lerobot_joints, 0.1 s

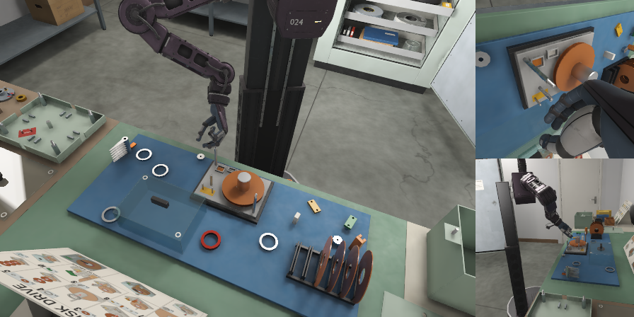R joints 33 78 -97 138 -15 -73 7, 301 -317 159, 46 -75 -48, 48 66 -58, 12, tips 12 27 104, 19 52 105, 6 52 105, -8 33 56, -18 33 50. Torso joints 871. Base. Camera 944 -337 799, -66 13 -74, 14 99 5
{"j1.pos": 33.5, "j2.pos": 77.6, "j3.pos": -96.9, "j4.pos": 137.6, "j5.pos": -15.2, "j6.pos": -73.0, "j7.pos": 7.3, "grip.pos": 15, "thumb_x.pos": 12.2, "thumb_y.pos": 26.8, "thumb_z.pos": 104.2, "index_x.pos": 19.4, "index_y.pos": 51.6, "index_z.pos": 105.0, "middle_x.pos": 5.8, "middle_y.pos": 52.0, "middle_z.pos": 105.5, "ring_x.pos": -8.0, "ring_y.pos": 33.4, "ring_z.pos": 55.6, "little_x.pos": -18.0, "little_y.pos": 33.0, "little_z.pos": 50.3, "t1.pos": 870.6, "forward.pos": 0.0, "left.pos": 0.0, "turn_left.pos": 0.0}

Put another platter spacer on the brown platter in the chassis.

{"j1.pos": 32.3, "j2.pos": 79.3, "j3.pos": -93.9, "j4.pos": 136.0, "j5.pos": -12.5, "j6.pos": -72.2, "j7.pos": 22.0, "grip.pos": 15, "thumb_x.pos": 11.4, "thumb_y.pos": 26.1, "thumb_z.pos": 103.9, "index_x.pos": 19.4, "index_y.pos": 51.4, "index_z.pos": 105.0, "middle_x.pos": 5.8, "middle_y.pos": 51.9, "middle_z.pos": 105.5, "ring_x.pos": -8.0, "ring_y.pos": 33.4, "ring_z.pos": 55.6, "little_x.pos": -17.5, "little_y.pos": 32.9, "little_z.pos": 50.1, "t1.pos": 870.6, "forward.pos": 0.0, "left.pos": 0.1, "turn_left.pos": 0.0}
